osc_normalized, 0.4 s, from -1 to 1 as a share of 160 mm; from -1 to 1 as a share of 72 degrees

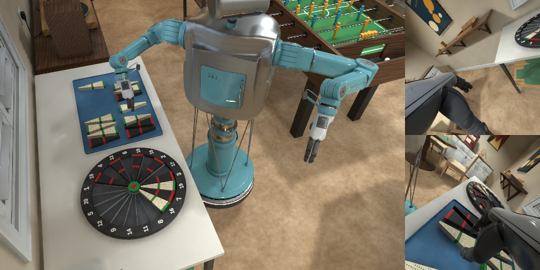R 207 -425 80, -1 3 -100, 82 57 1, 21, tips 15 22 124, 15 72 125, 7 43 74. L 353 399 271, 0 0 -100, -100 0 0, 96, tips 15 12 123, 21 -106 124, 4 -106 125. Base. Camera 1184 243 1149, -64 -20 -74, -32 95 3

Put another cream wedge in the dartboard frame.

[-0.630, -0.404, -0.001, -0.014, -0.013, 0.043, 0.55, 0.000, 0.000, 0.000, 0.000, 0.000, 0.000, 0.000, 0.000, 0.000, 0.000, 0.000, 0.000, 0.000, 0.000, 0.000, -1.00, 0.000, 0.000, 0.000, 0.000, 0.000, 0.000, 0.000, 0.000, 0.000, 0.000, 0.000, 0.000]
